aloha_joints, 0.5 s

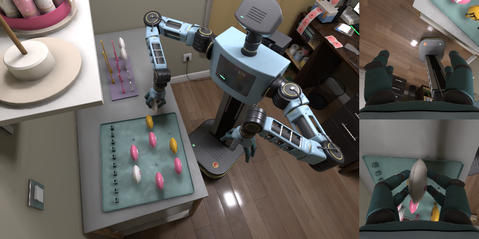R joints 100 75 -115 135 -114 78 96, 384 -276 155, 21 -12 -97, -83 51 -24, 28, tips 19 -23 130, 19 22 130, -19 23 131, -19 -23 131. L joints 82 65 -59 131 -77 110 -23, 345 223 320, 0 0 -100, 0 -100 0, 112, tips 19 66 131, 19 -66 131, -19 -66 131, -19 66 131. Torso joints 729. Base. Camera 802 298 1157, -38 -35 -86, -71 70 3
[1.426, 1.138, -1.029, 2.289, -1.337, 1.915, -0.394, 1.00, 0.019, 0.066, 0.131, 0.019, -0.066, 0.131, -0.019, -0.066, 0.131, -0.019, 0.066, 0.131, 1.740, 1.307, -2.008, 2.361, -1.989, 1.357, 1.669, 0.25, 0.019, -0.023, 0.130, 0.019, 0.022, 0.130, -0.019, 0.023, 0.131, -0.019, -0.023, 0.131, 0.729, 0.000, 0.000, 0.000]

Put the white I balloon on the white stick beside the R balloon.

[1.428, 1.135, -1.030, 2.286, -1.338, 1.918, -0.394, 1.00, 0.019, 0.066, 0.131, 0.019, -0.066, 0.131, -0.019, -0.066, 0.131, -0.019, 0.066, 0.131, 1.830, 1.803, -1.969, 2.291, -1.931, 1.375, 1.065, 0.13, 0.019, -0.017, 0.129, 0.019, 0.013, 0.128, -0.019, 0.013, 0.128, -0.019, -0.012, 0.128, 0.728, 0.000, 0.000, 0.000]
